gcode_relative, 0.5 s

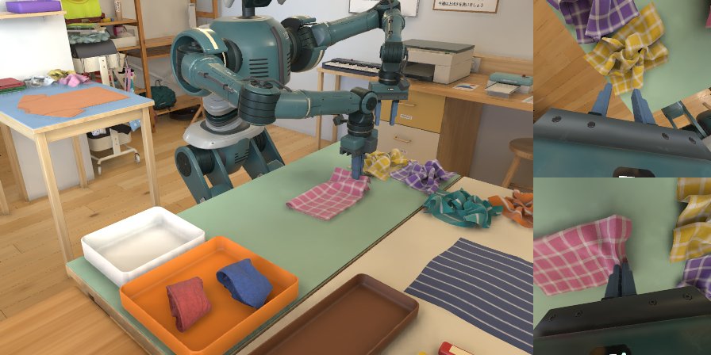R 436 2 47, -1 4 -100, 1 100 4, 2. L 377 236 129, -1 -1 -100, -71 -70 1, 35. Base. Camera 1028 -982 565, -62 66 -42, 73 69 -1

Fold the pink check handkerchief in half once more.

T1 G91 G1 X0.2 Y-28.5 Z25.6 A7.0 B0.0 C0.0 S1.1
